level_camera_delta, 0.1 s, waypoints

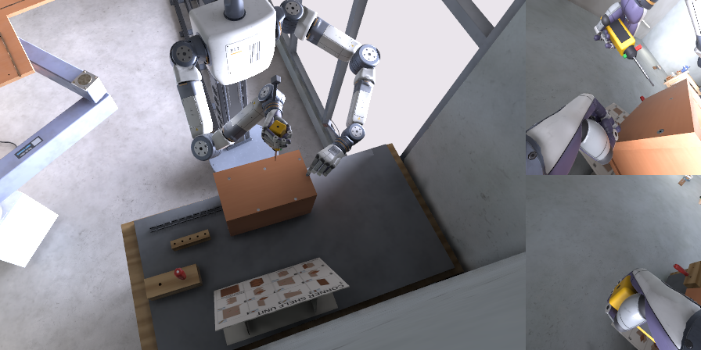R 81 941 556, 65 -9 -75, -75 -18 -63, 0, tips 24 50 100, 19 49 118, 6 30 85, -8 26 86, -22 38 100. L 170 1169 559, -58 62 -52, 39 78 49, 0, tips 21 -44 80, 18 -45 124, 6 -44 74, -10 -40 66, -23 -38 59. Base. Camera 1412, 0 90 43, 100 0 0

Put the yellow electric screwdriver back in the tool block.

R431499453501510500500t502527478i500487493m500499491r501494487l503497497 L500500500t500499500i500499500m500500500r500500501l500500500 B501500500
